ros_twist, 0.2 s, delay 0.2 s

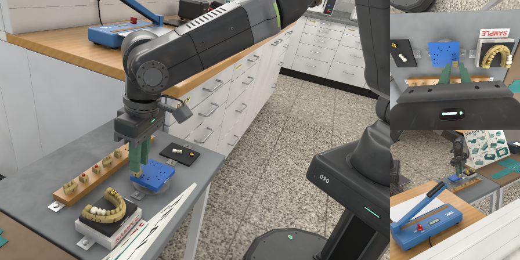R 626 -241 68, 0 0 -100, 82 58 0, 21. Camera 826 195 429, -53 -69 -49, -83 53 14

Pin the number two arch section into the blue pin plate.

twist: {linear: {x: 0.053, y: -0.047, z: 0.009}, angular: {x: 0.00, y: 0.00, z: 1.15}}
gripper: {position: 0.026}
